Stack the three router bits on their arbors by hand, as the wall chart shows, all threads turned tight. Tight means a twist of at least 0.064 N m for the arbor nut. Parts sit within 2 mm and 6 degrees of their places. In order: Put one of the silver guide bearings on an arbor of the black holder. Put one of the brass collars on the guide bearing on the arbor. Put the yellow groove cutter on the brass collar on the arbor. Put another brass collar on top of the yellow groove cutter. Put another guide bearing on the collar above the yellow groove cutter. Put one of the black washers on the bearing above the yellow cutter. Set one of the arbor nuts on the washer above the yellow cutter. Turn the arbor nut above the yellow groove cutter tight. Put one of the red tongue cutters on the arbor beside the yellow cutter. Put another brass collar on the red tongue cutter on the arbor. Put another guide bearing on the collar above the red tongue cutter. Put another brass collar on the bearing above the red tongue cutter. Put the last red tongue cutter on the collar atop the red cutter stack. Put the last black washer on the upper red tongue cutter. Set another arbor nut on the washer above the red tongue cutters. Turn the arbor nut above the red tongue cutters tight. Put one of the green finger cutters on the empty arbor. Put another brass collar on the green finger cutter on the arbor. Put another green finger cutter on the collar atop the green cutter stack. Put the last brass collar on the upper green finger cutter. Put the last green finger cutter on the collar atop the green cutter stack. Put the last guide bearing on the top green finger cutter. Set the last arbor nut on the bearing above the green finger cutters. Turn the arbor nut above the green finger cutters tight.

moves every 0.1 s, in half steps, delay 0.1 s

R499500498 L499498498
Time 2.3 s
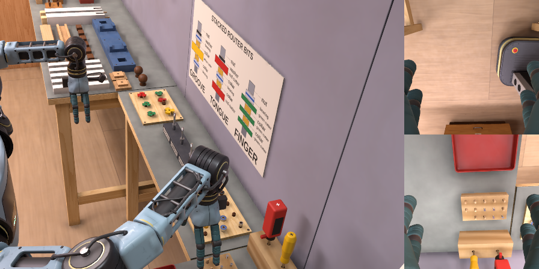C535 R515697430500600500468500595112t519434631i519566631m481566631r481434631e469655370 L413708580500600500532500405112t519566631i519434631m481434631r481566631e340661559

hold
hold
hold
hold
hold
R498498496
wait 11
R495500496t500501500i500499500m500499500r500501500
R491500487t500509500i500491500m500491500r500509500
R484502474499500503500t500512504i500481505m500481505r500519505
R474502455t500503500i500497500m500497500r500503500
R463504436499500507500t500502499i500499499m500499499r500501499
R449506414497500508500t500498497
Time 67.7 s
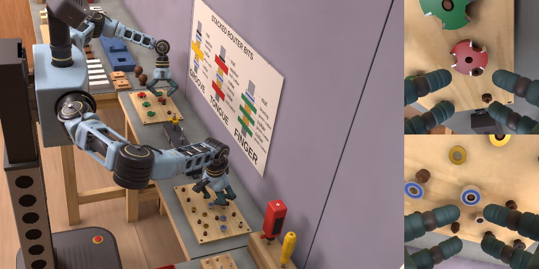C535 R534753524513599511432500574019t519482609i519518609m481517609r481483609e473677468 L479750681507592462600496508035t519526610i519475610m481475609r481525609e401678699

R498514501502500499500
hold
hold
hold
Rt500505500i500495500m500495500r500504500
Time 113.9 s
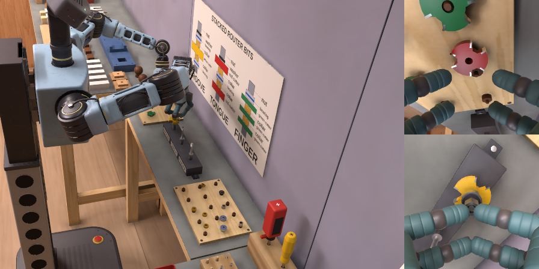C535 R497735620500600500571500570003t519491609i519510609m481505608r481494608e487660545 L479750681507592462600496508035t519526610i519475610m481475609r481525609e401678699

R477500487500638500500e490474503
R476500492500638500500e487474509
R476500497500638500500e484476513
R476500501500638500500e481476519
R478500505500638500500e478478523
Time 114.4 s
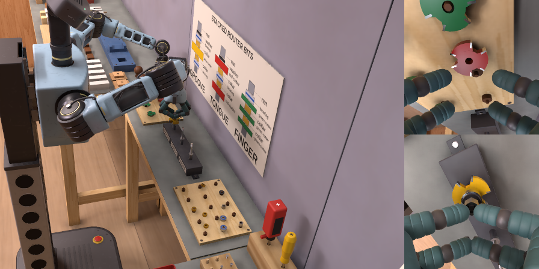C535 R493735618501600500597499475003t519491609i519510609m481505608r481494608e484654546 L479750682507592462600496508035t519526610i519475610m481475609r481525609e401678699

R480500508501634502500e477480525
R484500508501612502500e479484524
R489500505501584502500
R492500502500548500500
hold
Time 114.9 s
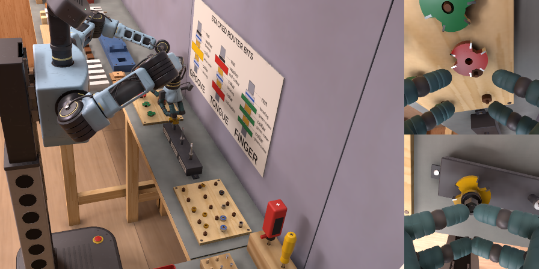C535 R490735621500600500547500412003t519490609i519510609m481505608r481494608e480650550 L479750682507592462600496508035t519526610i519475610m481475609r481525609e401678699

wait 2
R497500495500500500500
hold
R497500495500498500500t500503498i500495497m500497498r500503498
R497500495500494500500t500501500i500501500m500501500r500501500
R497500495500484500500t500498500i500503500m500502500r500498500
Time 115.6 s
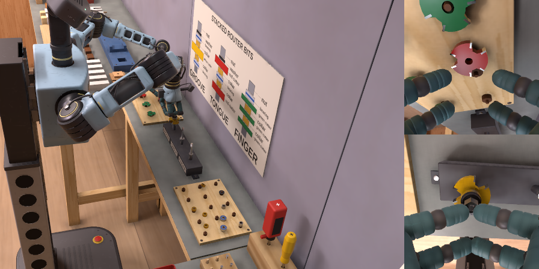C535 R490735621500600500542500409003t519490609i519509609m481506608r481494608e480650550 L479750682507592462600496508035t519526610i519475610m481475609r481525609e401678699

R500500491500468500500t500496500i500505500m500504500r500496500
R503500489500438500500t500494500i500505500m500504500r500495500
R511500486500402500500t500496500e519518484
R515500486500372500500t500499500m500505501r500496501e522524482
R518500486500358500500r500496501e522528482
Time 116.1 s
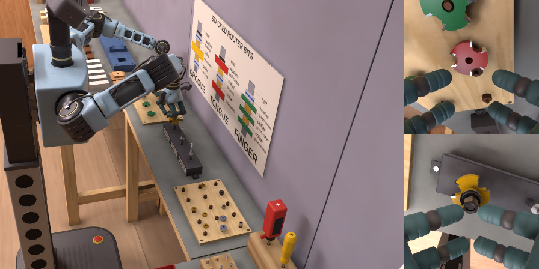C535 R491735619500600500575500434013t519485609i519514609m481511608r481489608e483653547 L479750681507592462600496508035t519526610i519475610m481475609r481525609e401678699

R520498492500354500500e521534485
R522498495500352500500e519534488
R523498502500350500500m500501500e514534497
R521500505500350500500e513536503
R519500511500352500500e508534507
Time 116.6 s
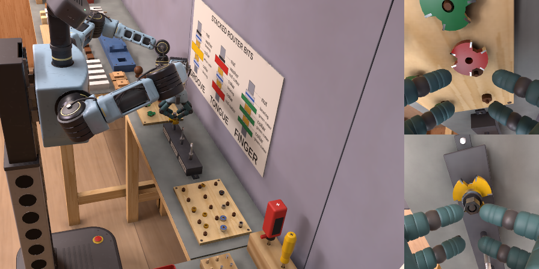C535 R495735618500600500593500536013t519486609i519515609m481514609r481486609e487659545 L479750681507592462600496508035t519526610i519475610m481475609r481525609e401678699

R514500515500352500500e504532512
R511498517500352500500e500530518
R506500520500350500500e498530519
R501498520500350500500e497526520
R495500521500350500500e494522523
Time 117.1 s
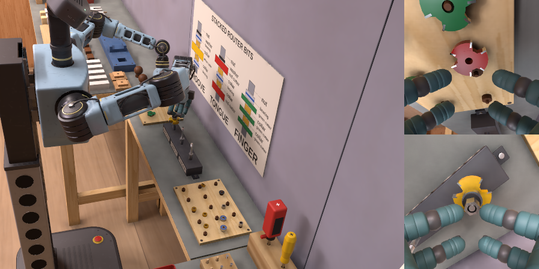C535 R499735623500600500499500600013t519486609i519515609m481514609r481486609e487666548 L479750682507592462600496508035t519526610i519475610m481475609r481525609e401678699

R489500519500352500500e494522523
R487498518502352499500e495518521
R482498514502352499500e497516515
R479498511502350499500e497514508
R476500506500350500500e497512508
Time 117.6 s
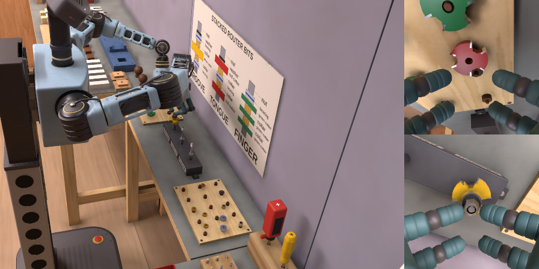C535 R496735627500600500416500554013t519486609i519515609m481514609r481486609e486669551 L479750682507592462600496508035t519526610i519475610m481475609r481525609e401678699

R476500501500350500500e500512504
R475500495500352500500e503510496
R477498490500352500500e505510493
R479498486500366500500e506508490
R484498486500390500500e506508490
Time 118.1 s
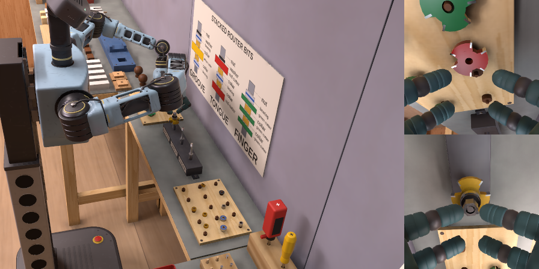C535 R491735626500600500419500441013t519486609i519515609m481514609r481486609e487671550 L479750681507592462600496508035t519526610i519475610m481475609r481525609e401678699

R490500489500424500500e504504494
hold
R498500496500484500500
hold
hold
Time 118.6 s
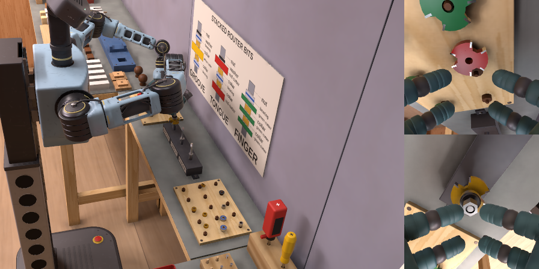C535 R490735625500600500443500418013t519486609i519515609m481514609r481486609e488671549 L479750682507592462600496508035t519526610i519475610m481475609r481525609e401678699

hold
Rt500505500i500495500m500495500r500505500
R499498498500504500500
R499498498500508500500t500505500i500495500m500495500r500505500
R499498498500514500500t500500499i500495500m500495500r500505500
R500500500502526499500t500499500i500495500m500495500r500505500
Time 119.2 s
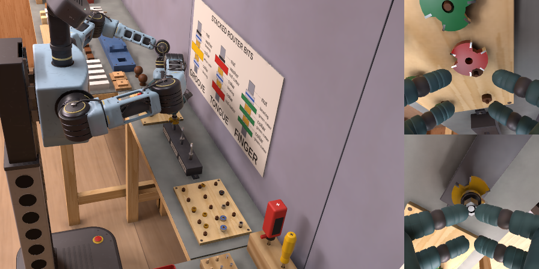C535 R490735626500600499439500421003t519489609i519509609m481508609r481492609e488671549 L479750682507592462600496508035t519526610i519475610m481475609r481525609e401678699

R503500501502542499500i500495500m500495500r500505500
R507500505502572499500t500502499i500498499m500499499r500501499
R513500507500598500500t500505497i500496496m500497496r500503496e492498515
R517500507500620500500t500507496i500494494m500494494r500506494e492496511
R520500503500630500500t500507496i500493494e492492511
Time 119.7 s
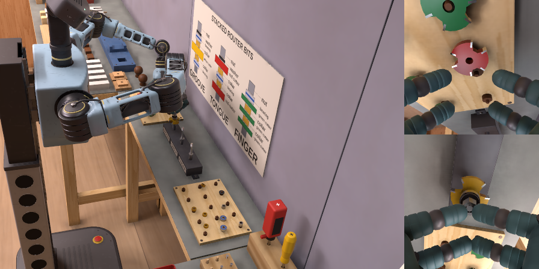C535 R492735627500600500407500463003t519489609i519509609m481506608r481494608e487671551 L479750682507592462600496508035t519526610i519475610m481475609r481525609e401678699

R521500498500636500500i500492494e495494507
R521500493500636500500e496494502
R520500490502638499500e500494500
R520500485502638499500e503494492
R515500481502638499500e503488489
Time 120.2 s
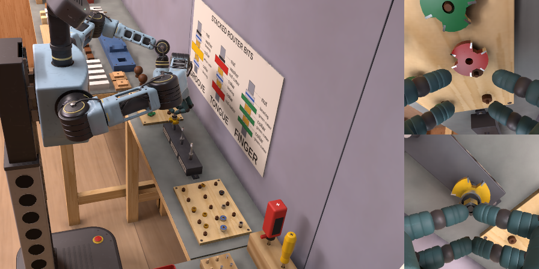C535 R497735626500600500426500567003t519490609i519509609m481506608r481494607e486669551 L479750682507592462600496508035t519526610i519475610m481475609r481525609e401678699

R513500477500638500500e503488489
R508500476500638500500e503484485
R504500473500638500500e503482485
R500500473500636500500
R495500473500636500500
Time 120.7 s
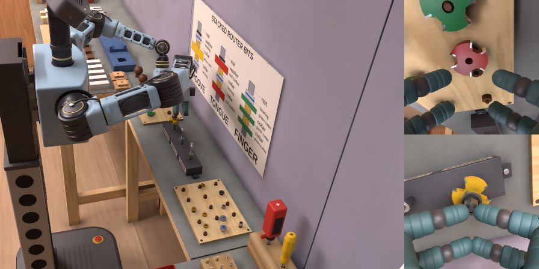C535 R499735623500600500508500600003t519490609i519509609m481506608r481494607e487665547 L479750682507592462600496508035t519526610i519475610m481475609r481525609e401678699

R489500474500638500500e502480486
R485500476500638500500e497474490
R483500480500638500500e495472494
R480500483500638500500e492474497
R477500487500638500500e490474503
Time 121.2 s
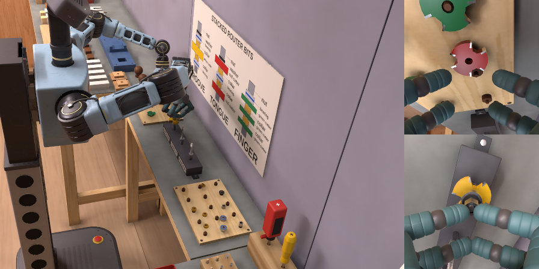C535 R496735619500600500589500545003t519490609i519510609m481506608r481494607e487659545 L479750682507592462600496508035t519526610i519475610m481475609r481525609e401678699

R476500492500638500500e488474506
R476500497500636500500e484474513
R476500501500636500500e481476516
R478500505500638500500e478478523
R480500508501634502500e477478525
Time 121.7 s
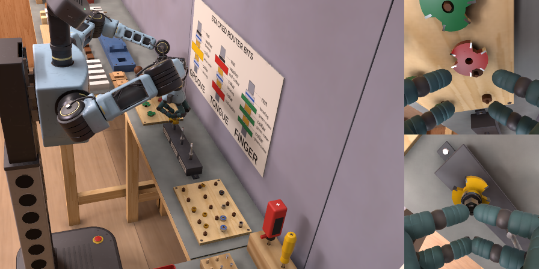C535 R492735619501600500585499447003t519490609i519510609m481506608r481494607e483654547 L479750682507592462600496508035t519526610i519475610m481475609r481525609e401678699

R484500508501612502500
R489500505500584500500
R492500502500548500500
R495500498500522500500
hold
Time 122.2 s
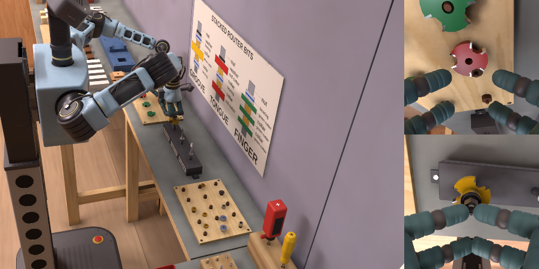C535 R490735621500600500542500409003t519490609i519509609m481506608r481494607e480651550 L479750682507592462600496508035t519526610i519475610m481475609r481525609e401678699

hold
hold
R497500495500496500500t500503498i500495497m500497498r500503498
R497500495500492500500t500501500i500500499m500499500r500499500
R498500492500476500500t500498500i500502500m500502500r500498500
R500500491500456500500t500495500i500505500m500504500r500496500
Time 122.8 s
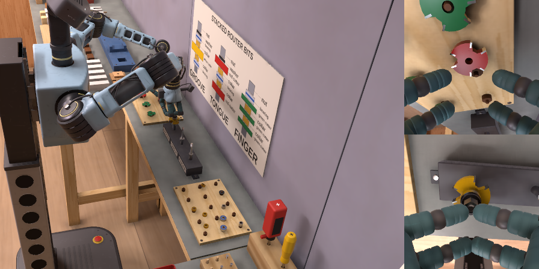C535 R490735621500600500546500411004t519490609i519510609m481506608r481493608e481651550 L479750682507592462600496508035t519526610i519475610m481475609r481525609e401678699

R506500486500420500500t500495500m500505500r500496500e516516487
R512500485500386500500i500504500m500506500r500495500e520522483
R518500486500362500500t500499500r500496501e520526483
R520500490500354500500m500503501r500497501e522534482
R521498493500352500500m500502501r500498501e519534488
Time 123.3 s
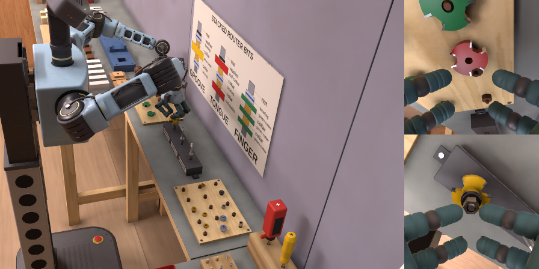C535 R492735618500600500596500471013t519485609i519515609m481513608r481487608e485655546 L479750681507592462600496508035t519526610i519475610m481475609r481525609e401678699

R521498498500352500500e516534492
R521498502500350500500e513534500
R520500508500350500500r500499500e509534504
R517500511500352500500e505532511
R513500516500352500500e502532517
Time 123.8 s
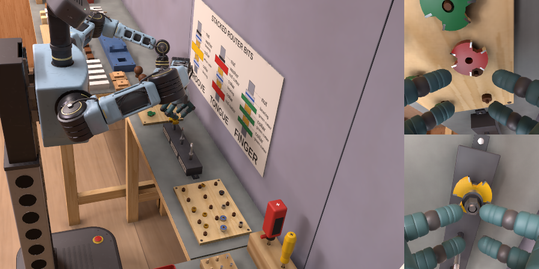C535 R497735619500600500569500572013t519485609i519515609m481514609r481486609e487662545 L479750681507592462600496508035t519526610i519475610m481475609r481525609e401678699

R507498519500352500500e500530518
R504498521500350500500e498530521
R498500521500350500500e494524523
R494500519500350500500e494522519
R489498517502352499500e496520518
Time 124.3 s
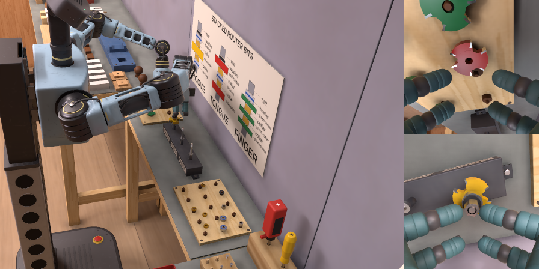C535 R498735624500600500467500594013t519485609i519515609m481514609r481486609e487667549 L479750682507592462600496508035t519526610i519475610m481475609r481525609e401678699

R483500515502352499500e495514516
R481498512502352499500
R478498509500350500500
R475498504500350500500e499514507
R475500499500352500500e500510504
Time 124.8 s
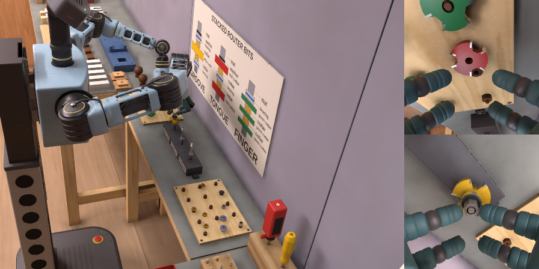C535 R494735627500600500401500513014t519485609i519515609m481514609r481486609e487671551 L479750681507592462600496508035t519526610i519475610m481475609r481525609e401678699

R476500492500352500500e503506496
R477500487500356500500e505504488
R482498487500376500500
R486498487500406500500
R493498490500444500500
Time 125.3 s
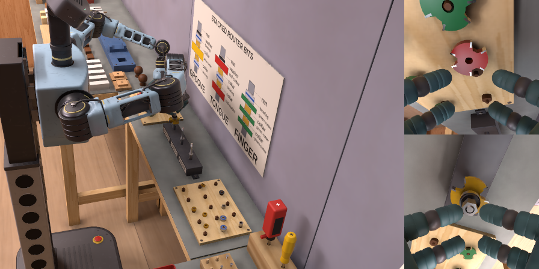C535 R490735626500600500434500425014t519485609i519515609m481514609r481486609e488671549 L479750681507592462600496508035t519526610i519475610m481475609r481525609e401678699

hold
hold
R499500498502498499500
hold
hold
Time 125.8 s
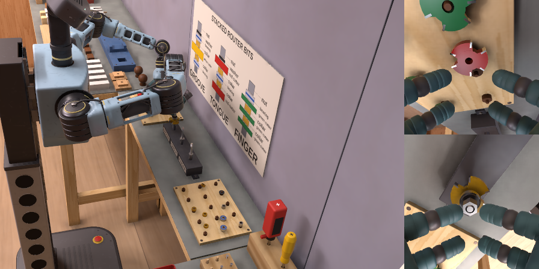C535 R490735625500600500443500418014t519485609i519515609m481514609r481486609e488672549 L479750681507592462600496508035t519526610i519475610m481475609r481525609e401678699

R498498496500500500500
Rt500505500i500495500m500495500r500505500 L498506496t500499499i500502499m500502499r500498499
R499498498500502500500 L500518496499500498500t500496499i500505498m500506498r500494498
R499498498500504500500t500505500i500495500m500495500r500505500 L500526496t500498499i500502499m500503499r500497499
R500500500500510500500t500500499i500495500m500495500r500505500 L500526496t500500501i500499500m500499500r500501500
R500500500500520500500t500499500i500495500m500495500r500505500 L500518496t500501500m500497501r500503501
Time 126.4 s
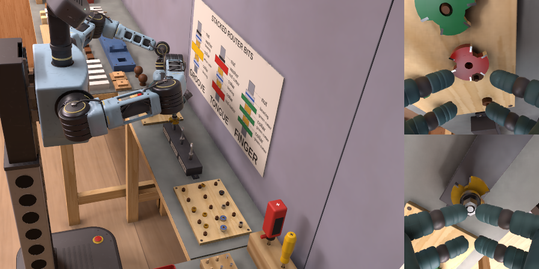C535 R490735625500600500442500419004t519490609i519510609m481509609r481490609e488672549 L479753681507592462600495508029t519523609i519478609m481479608r481521608e402679699

R501500502500534500500i500495500m500495500r500505500 Lt500501500
R505500504500556500500t500504498i500496497m500497497r500503497
R511500508500584500500t500510493i500488489m500490490r500511490e492496511
R515500508500610500500t500514488i500482481m500483482r500517482e491492514
R518500504502626499500t500515487i500480479m500483482r500517482e494492510
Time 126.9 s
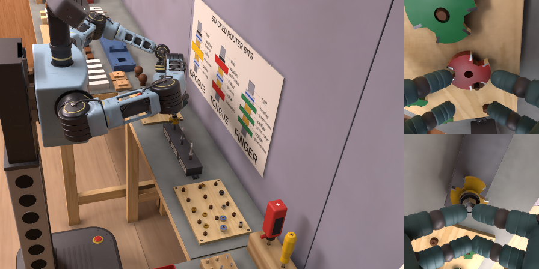C535 R491735627500600500416500446003t519489609i519508609m481505607r481495608e487671551 L479755681508592462600495508032t519524609i519476609m481476609r481524609e402680699

R521500501502634499500m500483483e496494509
R522500495502636499500e498496505
R520500492500636500500r500516484e498494501
R520500487500636500500m500484484e500494496
R518500482500638500500e501488493
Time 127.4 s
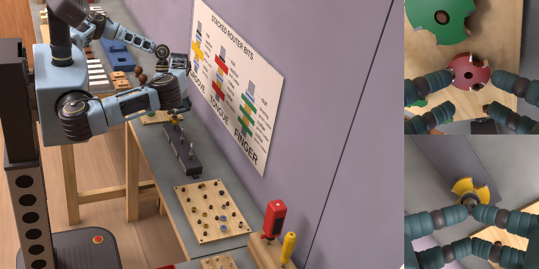C535 R496735627500600500409500541003t519489609i519508609m481505607r481495607e486669551 L479755681508592462600495508032t519524609i519476609m481476609r481524609e402679699

R514500479500638500500
R510500475500638500500
R506500472500636500500e505486484
R501500472499636498500e502482483
R497500472499636498500e502478486
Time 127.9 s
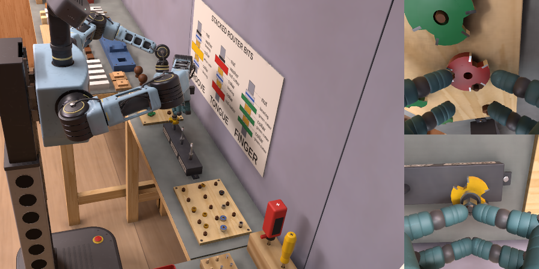C535 R498735624500600500487500599003t519489609i519508610m481505607r481495607e487666548 L479755681508592462600495508032t519524609i519476609m481476609r481524609e402680699

R491500473500636500500e502478486
R486500473500638500500e500476487 L498498496
R484500477500638500500e497478490
R478500480500638500500e495476494
R477500485500636500500e493476499
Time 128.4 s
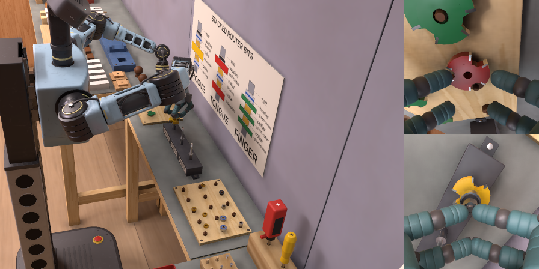C535 R497735619500600500578499562003t519490609i519509610m481505607r481495607e487661545 L479755681508592462600495508032t519524609i519476609m481476609r481524609e402680699

R474500489500636500500e488472504
R476500492501622502500e489478510
R479500495501598502500
R485500497499566503500
hold
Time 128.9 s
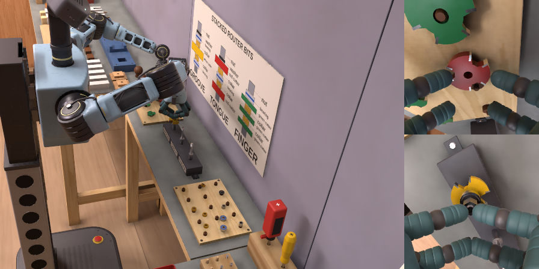C535 R493735618500600500598500479003t519489609i519509610m481505607r481495607e485656545 L479755681508592462600495508032t519524609i519476609m481476609r481524609e402680699

R494500496500514500500
hold
hold
hold
Rt500512490i500483484m500487488r500513488 Lt500495500i500505500m500505500r500495500
